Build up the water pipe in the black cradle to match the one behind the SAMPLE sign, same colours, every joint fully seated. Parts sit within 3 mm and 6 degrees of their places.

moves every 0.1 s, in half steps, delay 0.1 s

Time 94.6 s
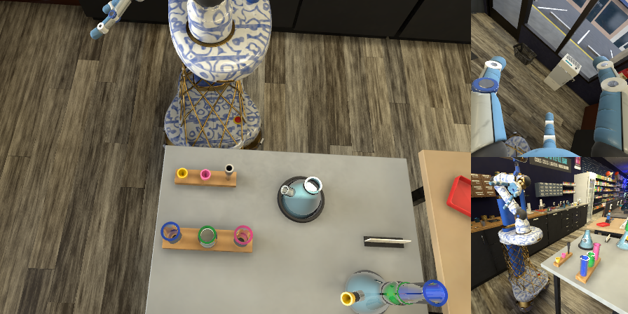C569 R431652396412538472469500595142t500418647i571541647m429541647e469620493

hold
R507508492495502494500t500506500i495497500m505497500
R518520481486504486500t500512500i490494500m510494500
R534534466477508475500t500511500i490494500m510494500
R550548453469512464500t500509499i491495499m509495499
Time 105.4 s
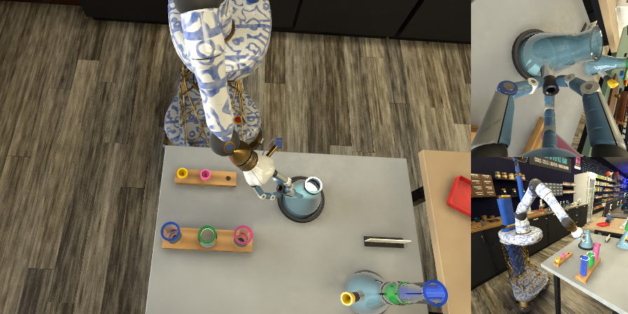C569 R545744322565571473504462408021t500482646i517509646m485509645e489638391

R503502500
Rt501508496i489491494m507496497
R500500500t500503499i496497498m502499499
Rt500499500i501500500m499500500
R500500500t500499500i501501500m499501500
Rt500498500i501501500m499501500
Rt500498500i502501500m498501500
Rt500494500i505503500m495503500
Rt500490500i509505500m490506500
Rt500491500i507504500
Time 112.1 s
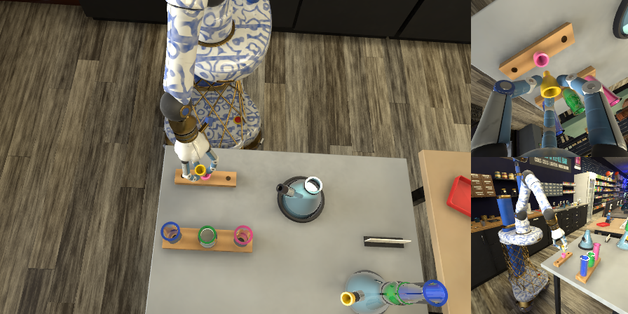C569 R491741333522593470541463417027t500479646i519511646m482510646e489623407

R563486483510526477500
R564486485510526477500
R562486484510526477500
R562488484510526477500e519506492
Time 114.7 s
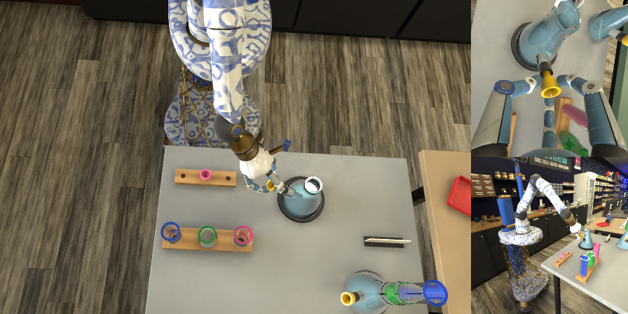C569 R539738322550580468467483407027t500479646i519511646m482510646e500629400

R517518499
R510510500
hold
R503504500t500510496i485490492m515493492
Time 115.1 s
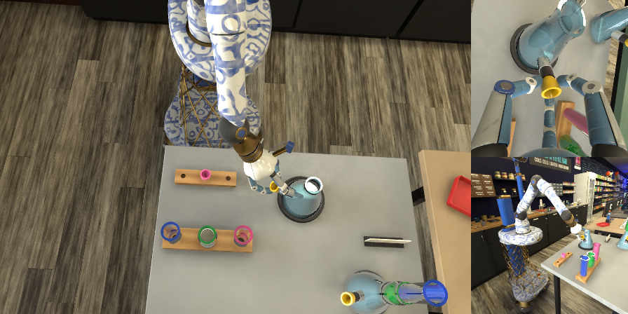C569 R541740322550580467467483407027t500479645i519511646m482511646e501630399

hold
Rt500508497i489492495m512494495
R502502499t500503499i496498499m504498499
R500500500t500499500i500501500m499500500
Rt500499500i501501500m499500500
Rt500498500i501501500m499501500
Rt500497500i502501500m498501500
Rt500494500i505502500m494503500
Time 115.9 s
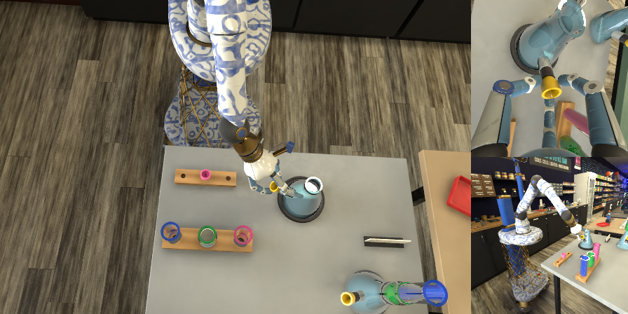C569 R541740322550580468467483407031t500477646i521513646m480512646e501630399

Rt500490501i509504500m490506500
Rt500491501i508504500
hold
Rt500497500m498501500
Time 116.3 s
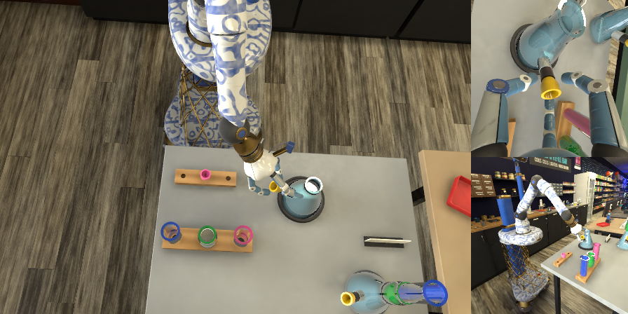C569 R541740322550580468467483407050t500467646i529516646m471517646e501630399

R497496500t500497500i502501500m498501500
R486484501t500492500i507504500m494504500
R469472499t500490500i509505500m491505500
R448460493498506504500
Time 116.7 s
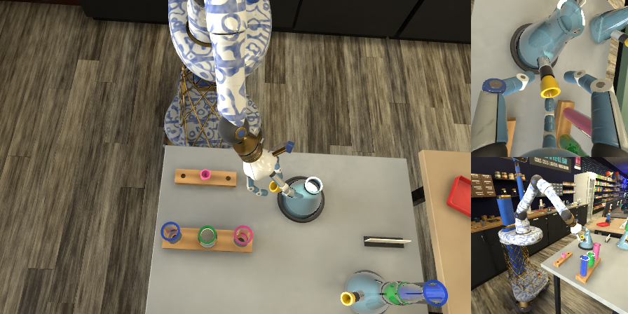C569 R539738322550580468467483407061t500461646i533519646m467519647e500629401

R437458481499512508500
R434470465498520514500
R437488453496526518500
R438498444493530521500
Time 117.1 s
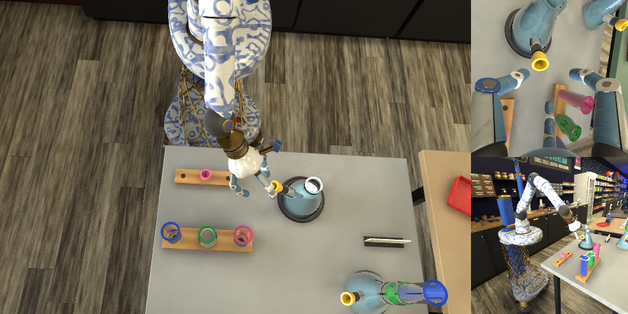C569 R526731317541583462459479411073t500456646i539522646m461522646e500626404

R440500443495530522500
R443500443495532522500
R443502443495532522500e556526484
R443500443495532522500e562534482
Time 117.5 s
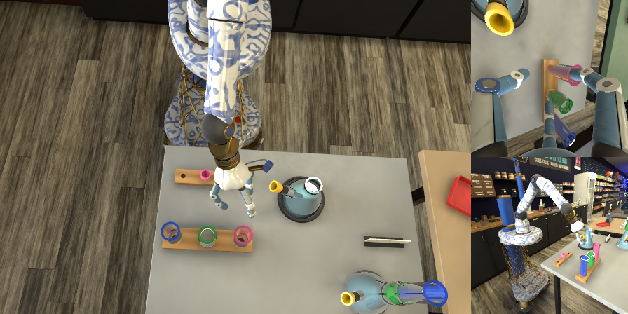C569 R513731305519586452445469422073t500455646i539522646m461522646e508630401

R441500442495532522500e562544479
R441500442493532523500e561552474
R447502445493530521500e560558473
R462512459494522515500e544552475
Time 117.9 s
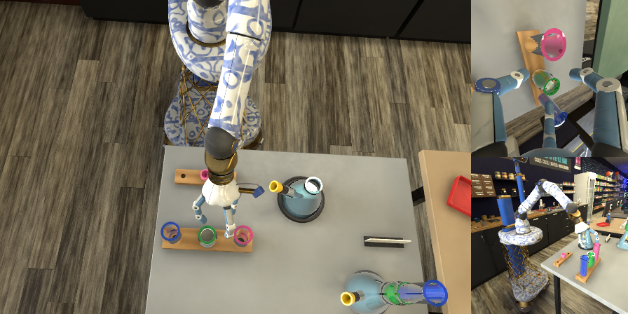C569 R499731293496585448435458437073t500455646i539522646m461522646e520640396

R477520475496514511500e528540480
R489516489
R495508497
hold
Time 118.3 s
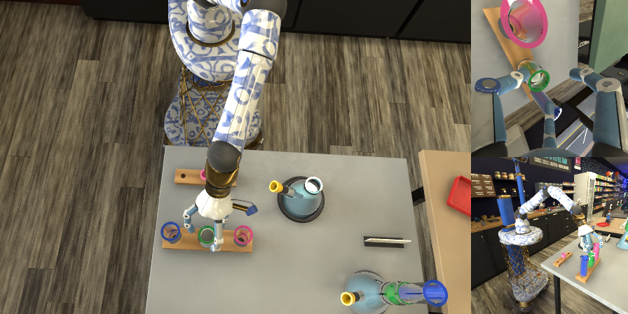C569 R495734288486584447433453443073t500455646i539522646m461522646e523645393

hold
hold
hold
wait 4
R501514502
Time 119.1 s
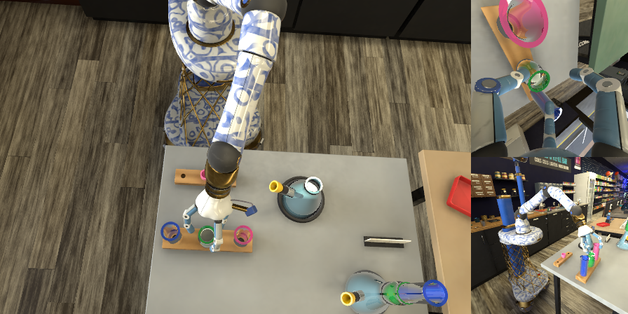C569 R495734289486584447433453443073t500455646i539522646m461522646e523645393

R501530504
R500542503
R500546500
R500550500
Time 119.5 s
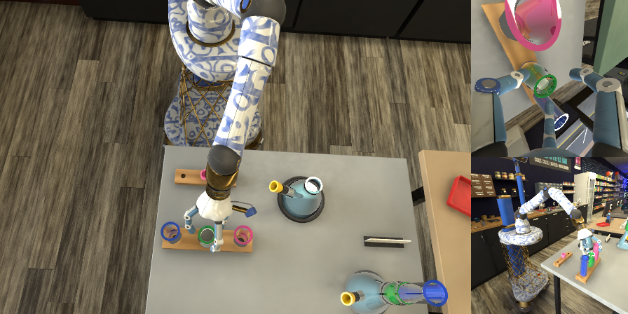C569 R495742289486584447433453443073t500455646i539522646m461522646e522648391

R501550502
R500542500
R500532500
R500518500
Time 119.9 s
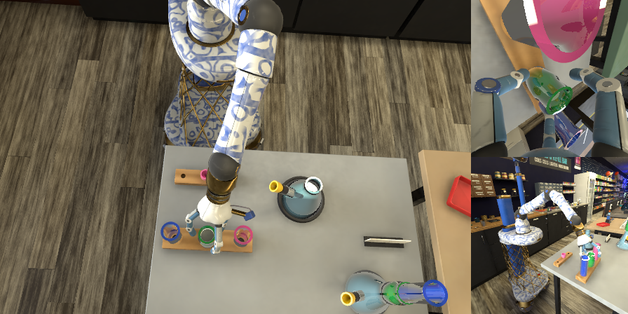C569 R495751289486584447432453443073t500455646i539522646m461522646e522652388

hold
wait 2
Rt500505500i495497500m505497500
Rt500511500i490495500m510495500
Rt500512500i490494500m510494500
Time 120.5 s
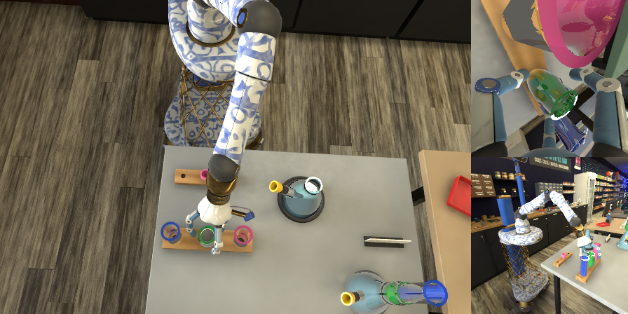C569 R495752289486584447433453443069t500458646i537521646m463521646e521652387

Rt500512500i490494500m510494500
Rt500501500i499499500m501499500
Rt500505498i495497498m508494497
Rt500510496i489494495m515489494
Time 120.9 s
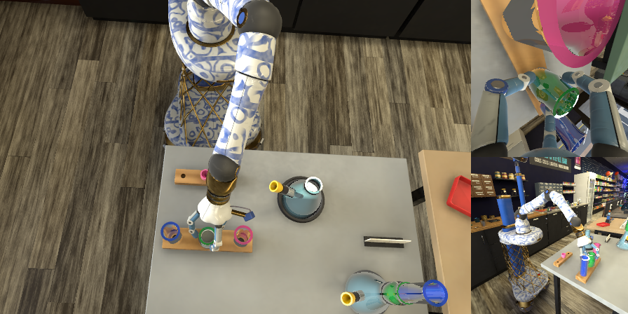C569 R495752289486584447432453443054t500465647i528516646m468520647e521652387

Rt500515495i484491493m519487492
Rt500515495
Ri487493495
hold
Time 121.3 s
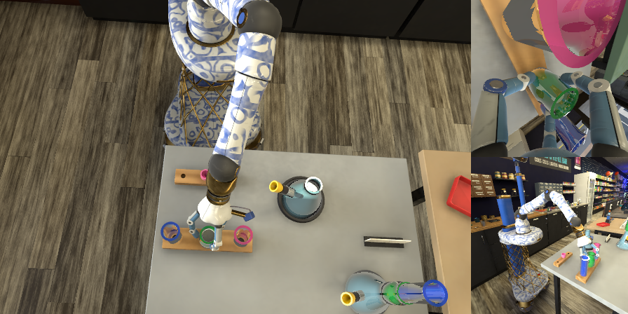C569 R495752289486584447432453443049t500466646i525514645m470518646e521652387

Rm517487493
Ri487494495
R500488500
R500470500
R501442502
R502418503
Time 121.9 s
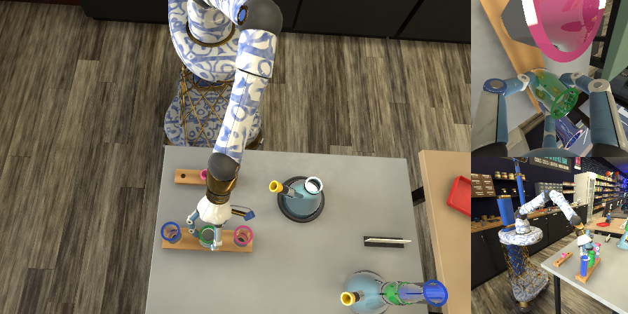C569 R495746289486584447432453443049t500466646i525514645m470518646e522650389

R508404507
R516400510500496500500
R528402513500494500500
R538408519503490500500i488494496m517486493
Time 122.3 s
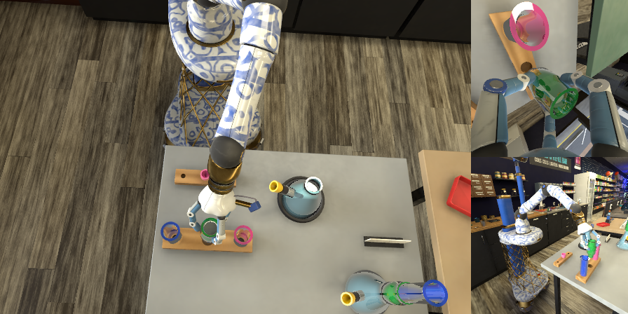C569 R498726291487584447434453442049t500466646i525514645m470518646e523640397

R553418525503488500500e518464545
R568428531503484500500e518466549
R581442538502480499500e517466550
R589456542503478498500e513468548
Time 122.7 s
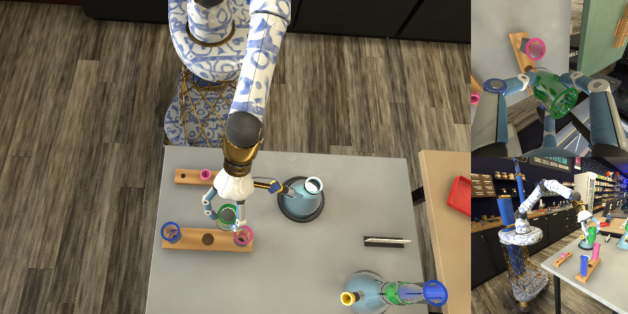C569 R512711297494584447441454434049t500466646i525514645m470518646e527633407

R593472544504478499500
R597484545504476499500
R598494547504476499500
R598496547503476498500
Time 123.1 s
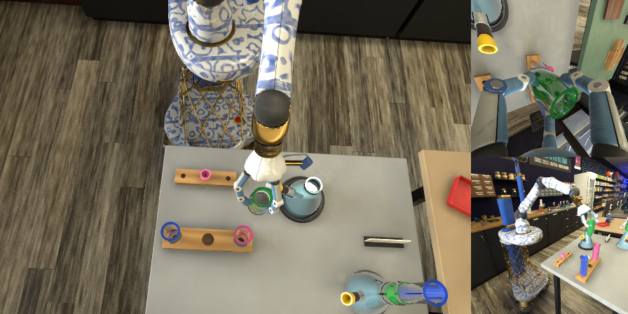C569 R532707306503586449452456424049t500466646i525514645m470518646e529628416

R597498545503476498500
R597500545504476499500
R596500544504476499500t500515495m517485493
R592500542503478498500
